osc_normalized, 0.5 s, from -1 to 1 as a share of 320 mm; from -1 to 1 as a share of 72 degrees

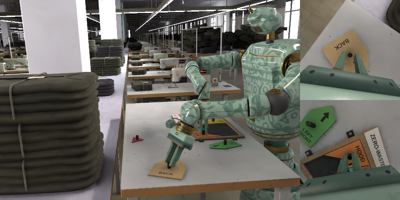R 440 52 26, 5 20 -98, 95 -30 -1, 13. L 683 340 27, 47 11 -88, 23 -97 0, 28. Base. Camera 924 1279 491, -17 -96 -23, -98 19 -3

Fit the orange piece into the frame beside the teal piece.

[0.000, 0.000, -0.006, -0.001, -0.006, 0.002, 0.50, 0.001, 0.002, -0.008, 0.000, 0.000, 0.000, 1.00, 0.000, 0.000, 0.000]
